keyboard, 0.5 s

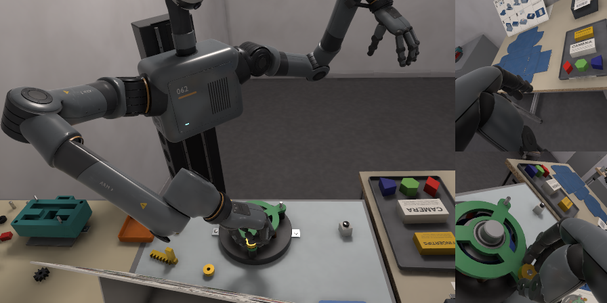R -17 587 463, 1 100 -2, 98 -1 19, 18, tips 18 29 123, 25 65 124, 6 63 124, -13 40 65. L 437 382 934, 0 100 0, -52 0 85, 96, tips 17 13 122, 29 -106 123, 6 -107 125, -18 -107 121. Base. Camera 663, -7 58 81, 99 12 0

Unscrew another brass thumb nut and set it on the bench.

R> d1 w1 k1 q52 j1 x16 thumb 0 10 -6 index 0 -6 -3 middle 0 -5 -3 ring 0 0 -4
